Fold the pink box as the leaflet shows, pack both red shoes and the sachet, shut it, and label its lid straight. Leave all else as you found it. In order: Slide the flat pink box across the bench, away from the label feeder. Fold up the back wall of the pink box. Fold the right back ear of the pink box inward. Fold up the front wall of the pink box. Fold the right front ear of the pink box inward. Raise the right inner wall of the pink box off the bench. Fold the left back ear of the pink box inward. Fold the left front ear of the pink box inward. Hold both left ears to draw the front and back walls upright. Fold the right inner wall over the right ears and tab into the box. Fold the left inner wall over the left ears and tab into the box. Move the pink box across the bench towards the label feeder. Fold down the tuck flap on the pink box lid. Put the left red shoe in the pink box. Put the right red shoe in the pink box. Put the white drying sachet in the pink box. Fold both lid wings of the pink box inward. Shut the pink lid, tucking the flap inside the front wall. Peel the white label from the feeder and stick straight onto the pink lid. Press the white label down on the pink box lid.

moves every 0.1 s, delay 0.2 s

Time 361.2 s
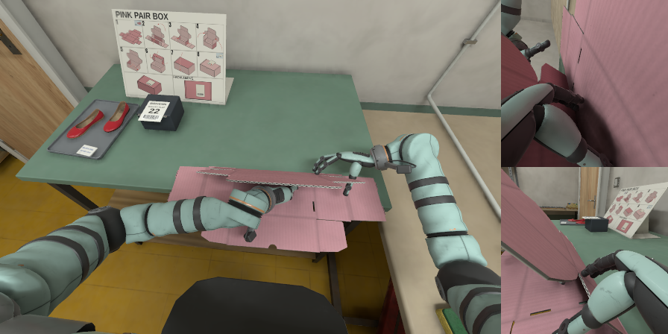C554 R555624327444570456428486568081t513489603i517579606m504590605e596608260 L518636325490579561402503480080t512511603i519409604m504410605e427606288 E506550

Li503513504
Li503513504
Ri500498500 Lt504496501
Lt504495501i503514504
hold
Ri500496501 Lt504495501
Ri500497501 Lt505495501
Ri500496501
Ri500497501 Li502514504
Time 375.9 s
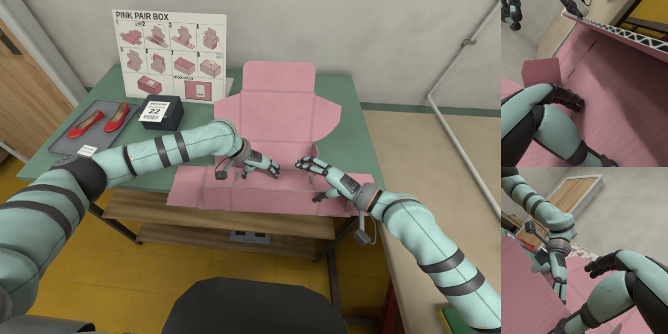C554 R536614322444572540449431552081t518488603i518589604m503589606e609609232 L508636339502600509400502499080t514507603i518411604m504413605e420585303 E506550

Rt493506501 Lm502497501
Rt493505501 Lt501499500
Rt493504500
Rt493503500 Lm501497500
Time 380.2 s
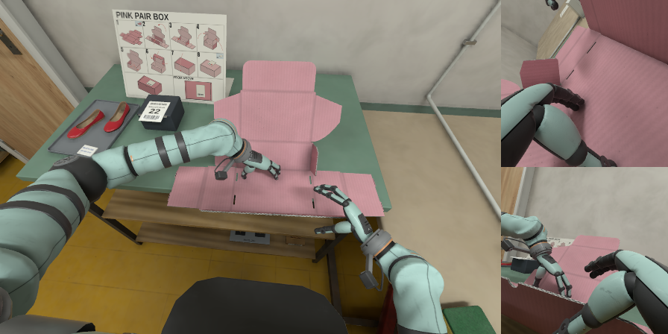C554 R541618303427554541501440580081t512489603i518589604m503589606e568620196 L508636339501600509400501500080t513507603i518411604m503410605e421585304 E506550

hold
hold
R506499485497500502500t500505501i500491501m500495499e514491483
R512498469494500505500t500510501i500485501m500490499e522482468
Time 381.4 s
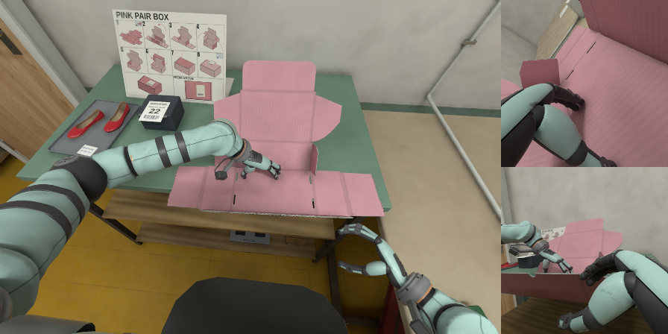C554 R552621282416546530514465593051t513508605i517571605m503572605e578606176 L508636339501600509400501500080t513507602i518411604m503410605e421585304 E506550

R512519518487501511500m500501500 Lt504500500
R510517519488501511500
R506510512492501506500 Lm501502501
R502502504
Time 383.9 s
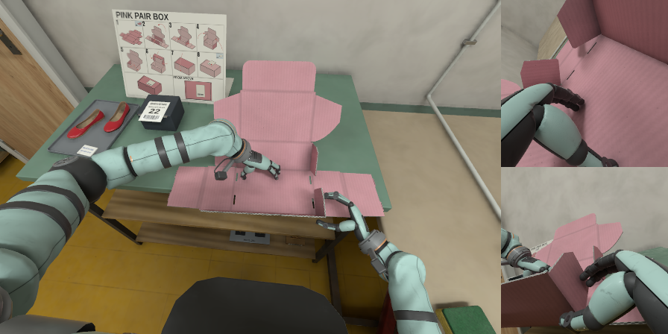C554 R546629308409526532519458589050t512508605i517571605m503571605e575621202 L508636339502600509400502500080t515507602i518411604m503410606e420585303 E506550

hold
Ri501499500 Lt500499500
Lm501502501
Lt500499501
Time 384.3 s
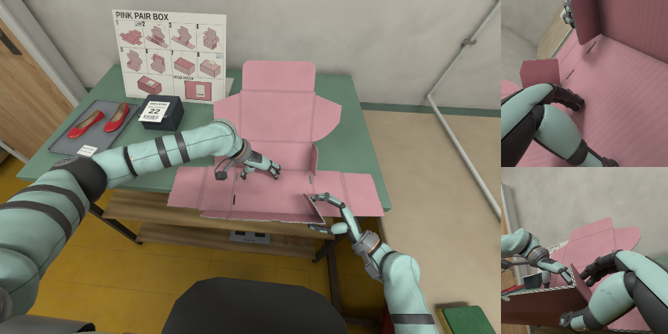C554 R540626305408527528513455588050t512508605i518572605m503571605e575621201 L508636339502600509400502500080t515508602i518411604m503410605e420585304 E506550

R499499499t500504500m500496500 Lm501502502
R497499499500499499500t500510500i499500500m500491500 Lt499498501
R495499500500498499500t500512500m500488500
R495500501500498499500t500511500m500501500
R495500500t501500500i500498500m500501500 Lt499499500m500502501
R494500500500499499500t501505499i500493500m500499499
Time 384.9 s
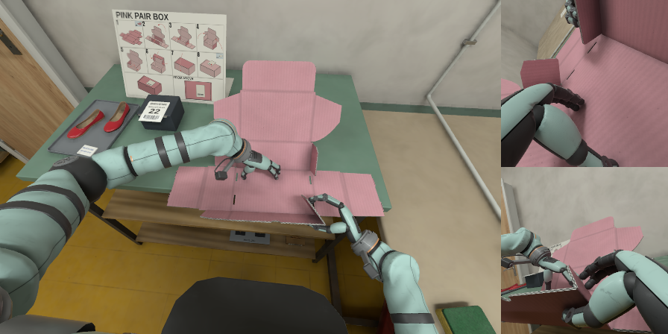C554 R539626305408528527512455589040t512515605i518572605m503564605e576621201 L508636339502600509400502500080t515507602i518411604m504410605e420585304 E506550

R495500500500498499500t501508498i500490500m500495499
Rt500503499i500496500m500497500 Lt499499500
R499499499t500504499i500496500m500495500
R500499498t500505499i500496499m500495500
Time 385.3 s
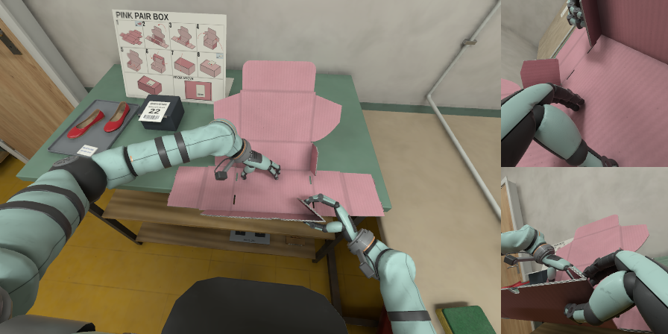C554 R537627305408529524509455589031t513521604i518566605m503564605e576621202 L508636339502600509400502500080t514507602i518411604m503410605e420585304 E506550

R500500498t500506499i500495499 Lt498499500
Rt501508499i500495499m500495499
R500500499t501508499i500495500m500495499 Lm501503501
Rt501509498i500494500m500494499
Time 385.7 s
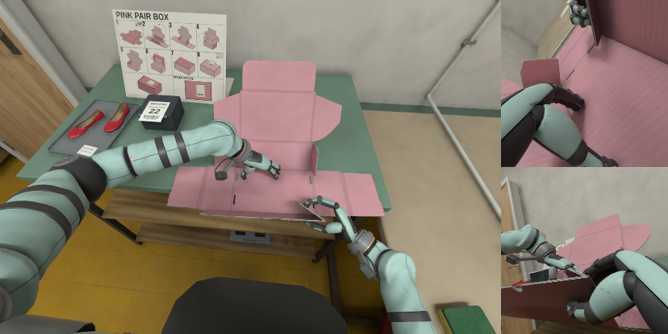C554 R537627304407529524509455589024t513524603i518562605m503560605e576621202 L508636339502600509400502500080t514507602i518411604m503410605e420585304 E506550

Rt501509498i500494499m500494499
Rt501509497i500493498m500494498
Rt500509497i500494498m501494498
Rt500506498i500496499m501496499 Lt498499500
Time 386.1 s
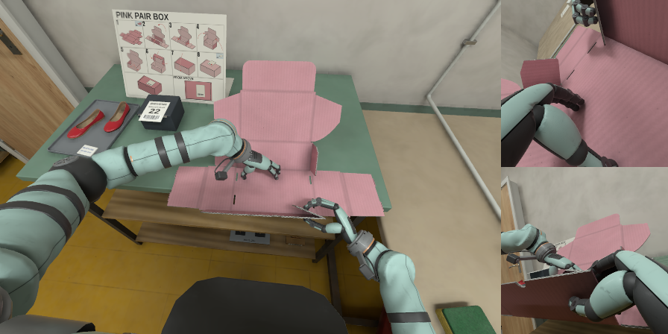C554 R537627304407529524509455589013t514530603i518556605m503555605e576621202 L508636339502600509400502500080t514507602i518411604m503410605e420585304 E506550

Rt500505499
Rt500506498i500498500m500498500
Rt500505499 Lt497499500
Rm500497500
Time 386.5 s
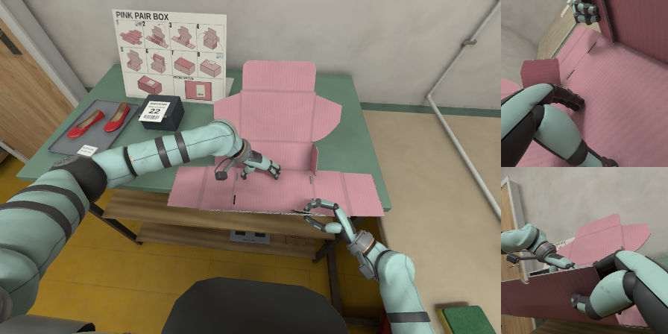C554 R537627304407529524509455589005t513533602i518552603m504551604e576621202 L508636339502600509400502500080t514507602i518411604m503410605e420585304 E506550

Rt500505498i500497499
Rt500506498m500496499 Lm501503500
Rt500505499i500497500m500497499
R501498501500501501500t500502500i500499500m500499500
R501496503t500499500i500501500m500501500 Lm501503501
R501496504500501500500i500502500m500502500
R501496504500502500500t500499499i500503500m500503500
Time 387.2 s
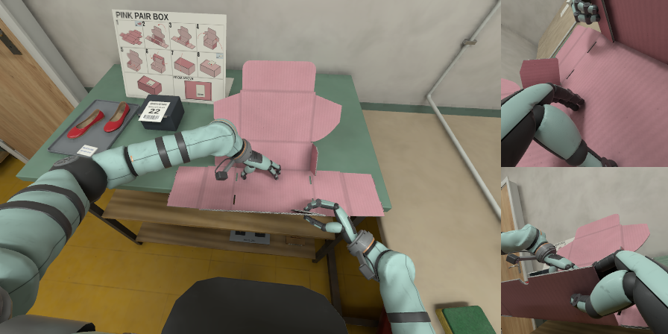C554 R537627304407529525510455589005t513533603i518551604m504550605e575621201 L508636339501600509400501500080t514508602i518411604m503410604e420585304 E506550

R501496504500502501500t500499499i500503500m500503500 Lm501503502
R505497503500501501500t500494500i500506500m500507500
R528498498500503502500t500486500i500515501m500512500 Lt497498500
R551498493497505503500t500478500i500523500m500516500
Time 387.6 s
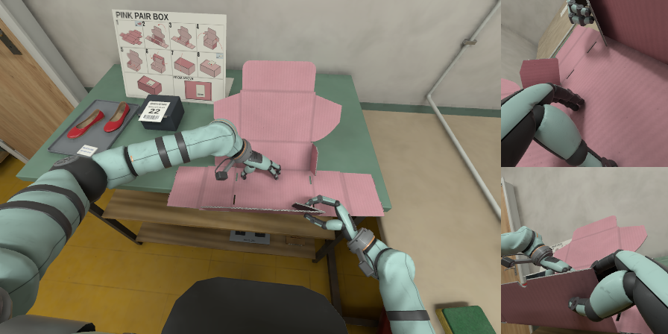C554 R537626306408528527512455588014t513528604i518555604m504553605e575621202 L508636339501600509400501500080t514507602i518411604m503410605e420585304 E506550

R554500488487505505500t500477500i500522500m500518500
R547501486477505508500t500485500i500512500m500514500 Lm501504501
R540502485473505509500i500502500
R536503485472506510500i500497500
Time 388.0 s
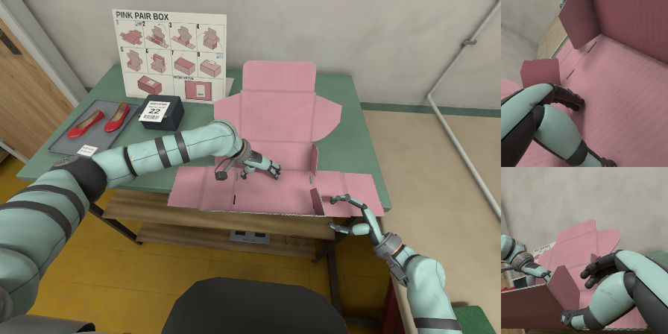C554 R555626303408526530519464591053t513508604i518577605m504570605e584617198 L508636339502600509400502500080t513507602i518411604m504410605e420585304 E506550

R535509481473506509500 Lm501504502
R535517478476505507500
R530532482486503504500
R523543490 Lt500499500
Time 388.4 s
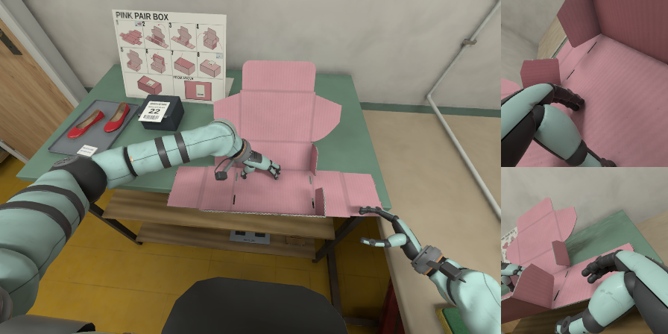C554 R572628296407525527529507595065t513501604i518578605m504578605e603603190 L508636339502600509400502500080t513507602i518411604m504410605e420585304 E506550

R513529513
R505505532
R501478527502497499500
R499458513504493498500 Lt501499501
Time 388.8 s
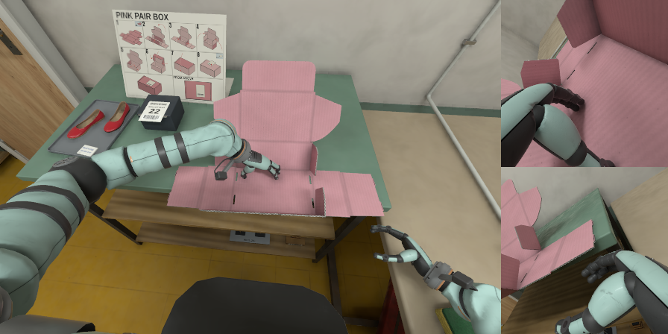C554 R582642293406524526531520593065t513501604i518578605m504578605e603605193 L508636339502600509400502500080t512507602i518411604m503410606e420585304 E506550

R495451513506490497500 Lt501499501m500503501
R490452520507488497500
R484455524507487497500i500499501
R478458525507487497500 Lt502499500
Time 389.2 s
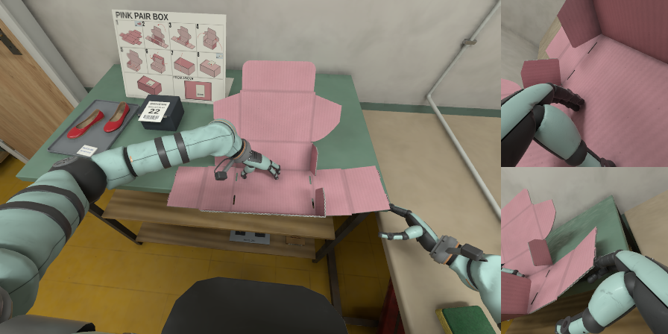C554 R581626303405526517520513597064t513501604i517578605m504578605e614600204 L508636339502600509400502500080t512507602i518411604m503411606e420585304 E506550

R470463524507488497500
R464467522506490497500 Lm500502501
R459473520505491496500i501501500 Lt502499500
R456480519505492496500
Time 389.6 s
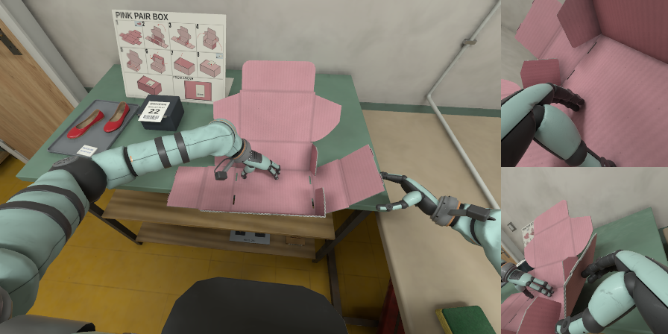C554 R571609313404529501502502600064t513501604i517577606m504578605e620597219 L508636339502600509400502500080t512507602i518411604m504411605e420585303 E506550

R454487520505492496500
R456493519505493496500 Lt503500500
R472497511503496497500i500502499 Lm500502501
hold
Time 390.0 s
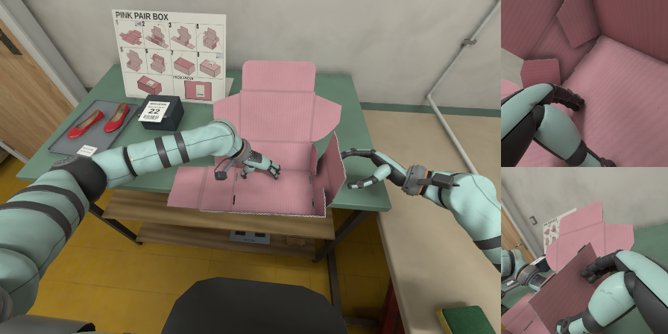C554 R554602321407535492490496599064t513501604i518577606m504578605e620597233 L508636339502600509400502500080t512507602i518411604m504411605e420585303 E506550

R499499499
hold
hold
hold
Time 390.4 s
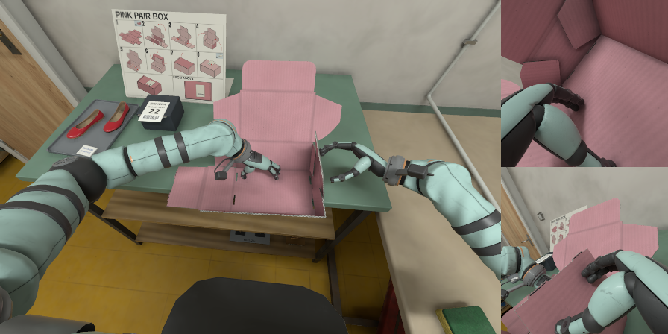C554 R547601324408537490486494599065t513501604i518578605m504578605e619597239 L508636338502600509400502500080t513507602i518411604m503411605e420585303 E506550

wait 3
Ri500499500 Lt503499501m500501501
hold
hold
Lt503500500
R499499500i500500501
Lt503500500
hold
hold
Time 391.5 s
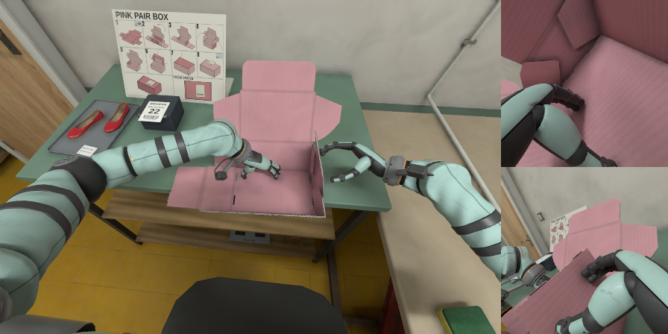C554 R547602324408537490487494599064t513501604i518578605m504578605e619597238 L508636339502600509400502500080t513507602i518411604m504411605e420585303 E506550

hold
Le504511495
L499505499500500502500e508524488
Ri500500499 Le513531482
Le516533480
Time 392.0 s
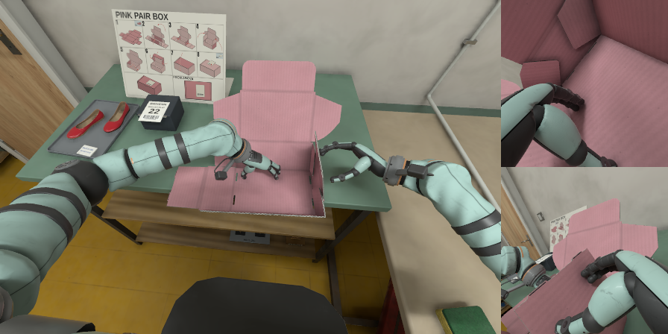C554 R547602324408537490487494599064t513501604i518578606m504578605e619597238 L508636339502600509400502501080t514507602i518411604m504411605e420586302 E506550

Le519532479
Le521529479
Le516518486
hold
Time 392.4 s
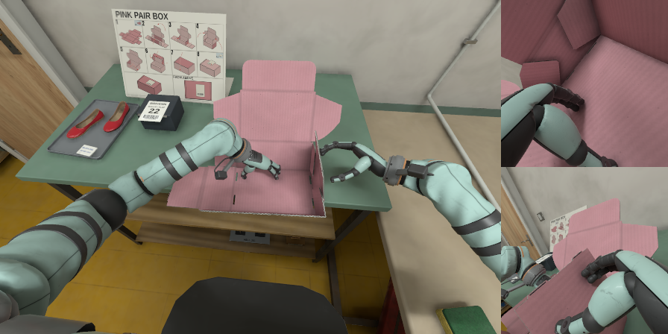C554 R547601324408537490487494599064t513501604i518578605m504578605e619597238 L508636338502600509400502501080t514507602i518411604m503411605e426600294 E506550

Lm500500501
hold
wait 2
R504486498i499500501 Lt500490504i500508501m500503500
R508474496500501500500 Lt499488503i500514502m500509500
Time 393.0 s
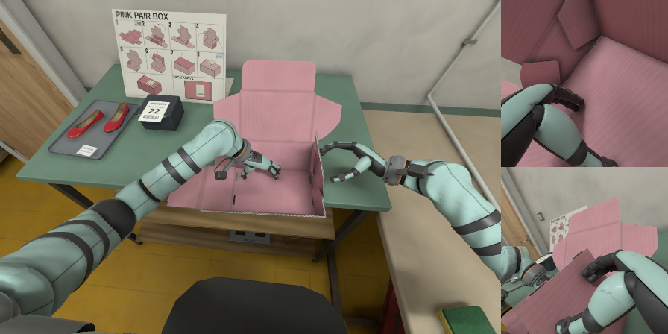C554 R547601324408537490487494599064t513501604i518577605m504578605e619597239 L508636338502600509400502501080t514507602i518411604m503411605e430604291 E506550

R508470496500500500500 Lt499489502i500515501m500512500
R506470499502497498500 L498501499t499486500i500512500m501513500
R501476503508491491500i501500500 L496478496504499501500t500487500i501507500m501513500
R497483507513485486500 L495451492508498500500t500495500i501507500m500505500
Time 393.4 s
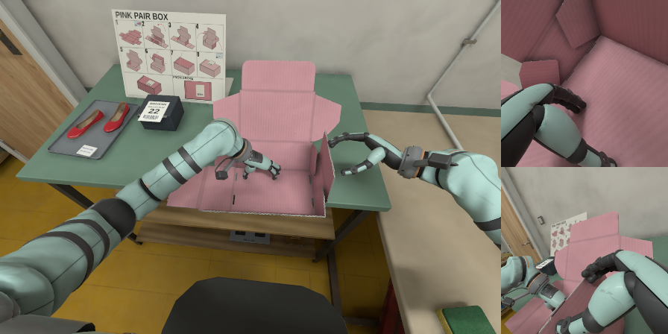C554 R550591323408538490486493599064t513501604i517578606m504578605e623592238 L508636338501600509400501501072t513503604i517420605m503418605e429604292 E506550

R494489508515482484500 L490439489507495498500t500497500m500505500e483485509
R493492507516481483500 L484443489503490496500t501484499i500512500m500505500e481486505
R492495507516482482500 L472462492495484492500t500498500i500501500m500502500e473495493
R490497507515482483500 L461483494488479488500m500501500
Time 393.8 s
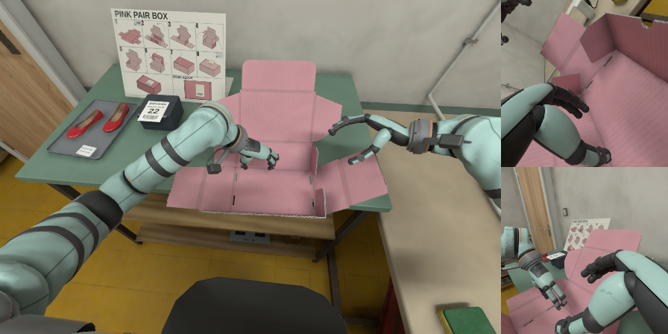C555 R550586325422559480461480590064t513501604i518578606m504578605e624586248 L505616335502598517400503495052t513493604i518429605m503428605e424599293 E506550

R486501507515482483500 L456494496485476486500
R483505506516482483500 L455496496485476485500
R478512504516482483500 L455497496485476485500e469509463
R474518502515482483500 L456498496485476486500e474508462
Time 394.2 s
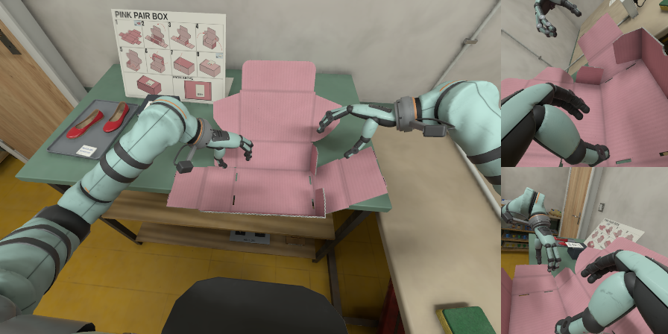C554 R546587329447582478432475569064t513501604i518578606m504578605e620581262 L489609332517599503409516462049t513491604i518430605m503429605e410600286 E506550

R472521501515482483500 L458499497485476486500e478506463
R471522500516482483500 L461503501485476486500
R471523500516482483500 L469513511486476486500
R472526500515483484500 L477522523488475487500
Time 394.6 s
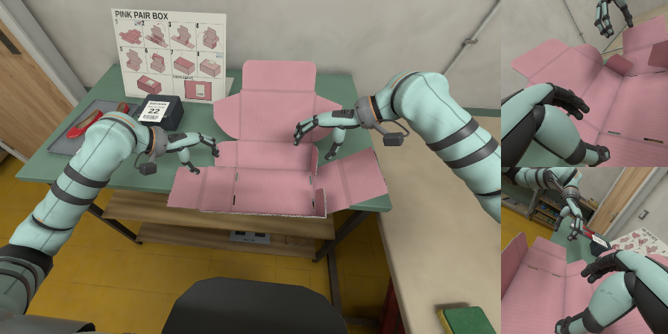C554 R536596330476596488411483541064t513501604i518578606m504578605e612581273 L471608331540591491435521427050t512492604i518429605m503430605e397603269 E506550

R475537501511486487500e472517511 L482529531488474487500
R480547503508491491500 L486533535488474487500
R486552503504496496500 L490535539489475488500e530518504
R491550502 L495533544490477490500e533515514
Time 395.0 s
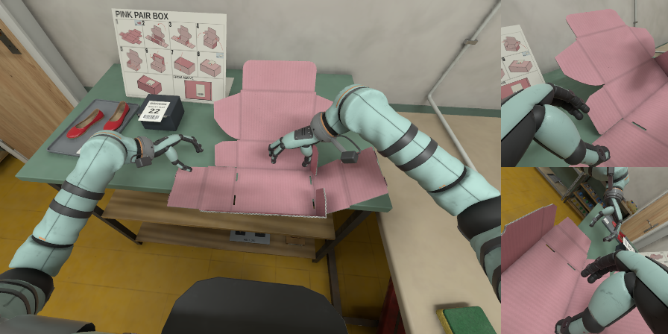C554 R525611332499600504401498517064t513501604i518578606m504578605e601585281 L461618342562578493471514405050t512492604i518429605m503430605e399608259 E506550

R496538500 L507526550494485494500e534505531
R499526499 L520517552498493498500e534497543
R500521500 L533509534
R501518499 L540503511
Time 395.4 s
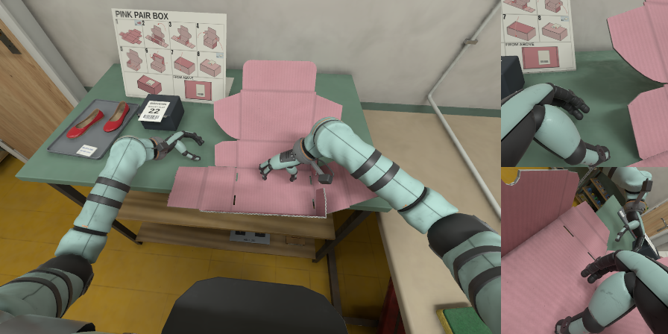C554 R521631333501600506401500515064t513501604i518578606m504578605e593596278 L461631363573568502500503400050t512492604i518429605m503430605e412614266 E506550

R501509498501500500500 L528498500
hold
Ri501499500
Rt501500501
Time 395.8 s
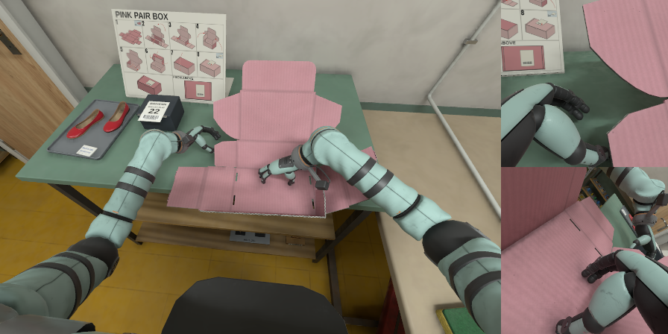C554 R520636334500600507401499515064t512501604i517578605m504578605e591599276 L473633369572569503501503400050t512492604i518429605m503430605e421613275 E506550

hold
Rt501500501
hold
L501499500
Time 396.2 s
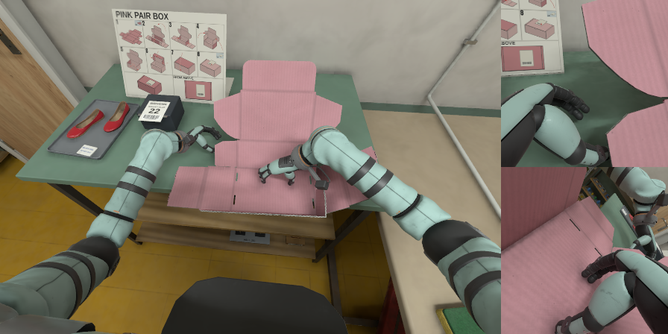C554 R520636334500600507401499515064t512501605i517578605m504578605e592599276 L473633370572569503501503400050t512492604i518429605m503430605e422613275 E506550

Ri502500500
Rt501503500i501497500m500498500
Rt501510500i500493500m500496500
Rt501516500i500489501m500494500
Rt501513500i500492501m500497500 L504498493
Rt501509500i501494501m500500501 L509498483498501500500
Rt501506500i501495500m500502500 L509497475494503498500
